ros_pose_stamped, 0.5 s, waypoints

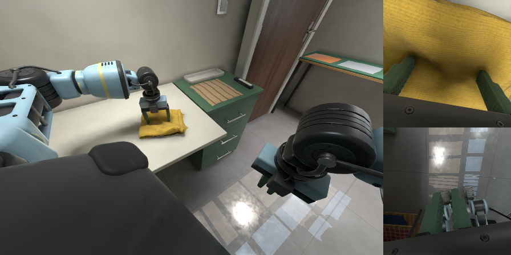R 424 -4 101, 8 1 -100, 0 -100 -1, 14. L 442 490 21, 1 -1 -100, 78 -62 2, 90. Base. Head 42 45. Camera 203 54 438, 52 47 -71, 67 -74 0
right_pose: {position: {x: 0.4238, y: -0.0045, z: 0.1013}, orientation: {x: -0.999, y: -0.002, z: -0.039, w: 0.005}}
right_gripper: {position: 0.0137}
left_pose: {position: {x: 0.4421, y: 0.4897, z: 0.0207}, orientation: {x: 0.901, y: 0.434, z: 0.002, w: 0.009}}
left_gripper: {position: 0.0901}
base: {forward: 0.0000, left: 0.0000, turn_left: 0.000}
head: {pan: 0.734, tilt: 0.786}

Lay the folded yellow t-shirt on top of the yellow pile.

right_pose: {position: {x: 0.4244, y: -0.0043, z: 0.1011}, orientation: {x: -0.999, y: -0.002, z: -0.039, w: 0.005}}
left_pose: {position: {x: 0.4473, y: 0.4777, z: 0.0187}, orientation: {x: 0.919, y: 0.395, z: -0.002, w: 0.010}}
